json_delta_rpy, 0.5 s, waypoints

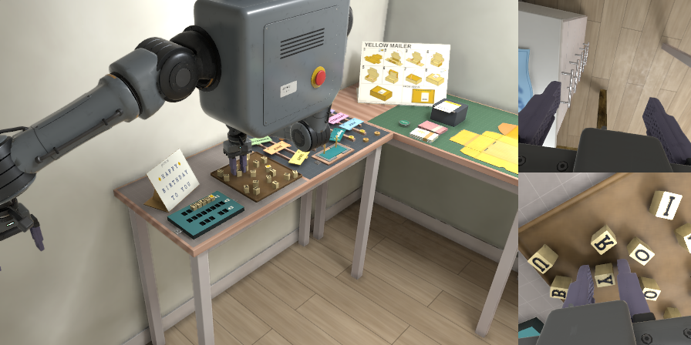R 436 -290 30, 0 0 -100, -28 -96 0, 29. L 338 526 185, 0 0 -100, 0 -100 0, 94. Base. Camera -710 743 977, 60 -60 -53, -71 -71 0

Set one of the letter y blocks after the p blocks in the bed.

{"right": {"position": {"x": 0.7, "y": 0.6, "z": 3.5}, "rotation": {"roll": 0.0, "pitch": -0.1, "yaw": 0.1}, "grip": 0.00}, "left": {"position": {"x": -0.1, "y": 0.0, "z": 0.0}}, "base": {"forward": -0.3, "left": 0.0, "turn_left": 0.0}}
